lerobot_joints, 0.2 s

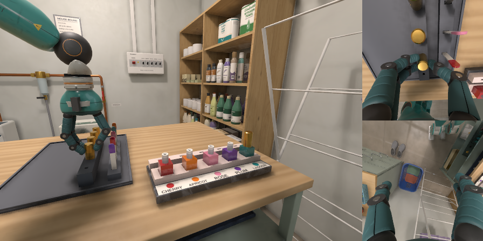R joints 156 -13 116 111 50 98 27, 329 -270 377, 0 0 -100, 0 100 0, 126, tips 0 -75 146, 12 74 147, -12 74 147. L joints 54 120 -73 121 -78 58 -17, 265 505 73, 0 1 -100, 85 -52 -1, 16, tips 0 19 145, 12 -14 147, -12 -13 147. Torso joints 483. Base. Head 45 14. Camera 174 66 238, 68 69 -25, 71 -70 0
{"right_j1.pos": 155.8, "right_j2.pos": -13.5, "right_j3.pos": 116.2, "right_j4.pos": 111.4, "right_j5.pos": 49.7, "right_j6.pos": 98.2, "right_j7.pos": 26.6, "right_grip.pos": 100, "right_thumb_x.pos": 0.0, "right_thumb_y.pos": -74.9, "right_thumb_z.pos": 145.6, "right_index_x.pos": 11.5, "right_index_y.pos": 73.7, "right_index_z.pos": 146.7, "right_middle_x.pos": -11.5, "right_middle_y.pos": 73.7, "right_middle_z.pos": 146.7, "left_j1.pos": 54.0, "left_j2.pos": 119.7, "left_j3.pos": -73.3, "left_j4.pos": 120.9, "left_j5.pos": -78.2, "left_j6.pos": 57.7, "left_j7.pos": -16.8, "left_grip.pos": 12, "left_thumb_x.pos": 0.0, "left_thumb_y.pos": 18.9, "left_thumb_z.pos": 145.4, "left_index_x.pos": 11.5, "left_index_y.pos": -14.1, "left_index_z.pos": 146.6, "left_middle_x.pos": -11.5, "left_middle_y.pos": -13.3, "left_middle_z.pos": 147.1, "t1.pos": 482.7, "forward.pos": 0.0, "left.pos": 0.0, "turn_left.pos": 0.0, "pan.pos": 45.4, "tilt.pos": 14.3}

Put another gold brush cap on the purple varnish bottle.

{"right_j1.pos": 155.8, "right_j2.pos": -13.5, "right_j3.pos": 116.2, "right_j4.pos": 111.4, "right_j5.pos": 49.7, "right_j6.pos": 98.2, "right_j7.pos": 26.6, "right_grip.pos": 100, "right_thumb_x.pos": 0.0, "right_thumb_y.pos": -74.9, "right_thumb_z.pos": 145.6, "right_index_x.pos": 11.5, "right_index_y.pos": 73.6, "right_index_z.pos": 146.8, "right_middle_x.pos": -11.5, "right_middle_y.pos": 73.6, "right_middle_z.pos": 146.8, "left_j1.pos": 54.0, "left_j2.pos": 119.7, "left_j3.pos": -73.3, "left_j4.pos": 120.8, "left_j5.pos": -78.3, "left_j6.pos": 57.6, "left_j7.pos": -16.8, "left_grip.pos": 0, "left_thumb_x.pos": 0.0, "left_thumb_y.pos": 9.2, "left_thumb_z.pos": 142.3, "left_index_x.pos": 11.5, "left_index_y.pos": -7.9, "left_index_z.pos": 144.4, "left_middle_x.pos": -11.5, "left_middle_y.pos": -7.6, "left_middle_z.pos": 144.8, "t1.pos": 482.7, "forward.pos": -0.1, "left.pos": 0.1, "turn_left.pos": 0.0, "pan.pos": 45.2, "tilt.pos": 14.3}
